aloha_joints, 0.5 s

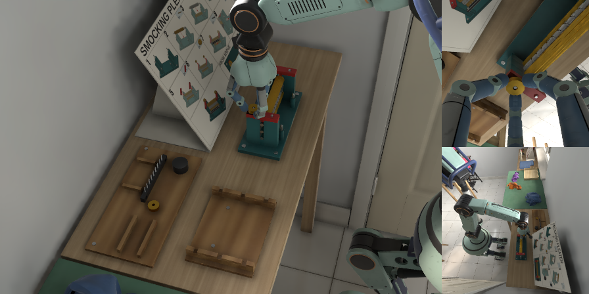R joints 3 4 99 1 64 168, 445 -21 114, -1 0 -100, -99 -16 0, 22, tips 0 -19 147, 16 9 146, -17 10 147. Torso joints 81. Base. Camera 171 927 1051, 24 -64 -73, -95 -31 -4
[0.053, 0.071, 1.723, 0.016, 1.125, 2.925, 0.15, 0.000, -0.019, 0.147, 0.016, 0.009, 0.146, -0.017, 0.010, 0.147, 0.081, 0.000, 0.000, 0.000]

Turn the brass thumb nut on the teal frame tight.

[0.050, 0.070, 1.722, 0.009, 1.126, 2.072, 0.21, 0.000, -0.023, 0.146, 0.020, 0.011, 0.146, -0.019, 0.011, 0.146, 0.081, 0.000, 0.000, 0.000]
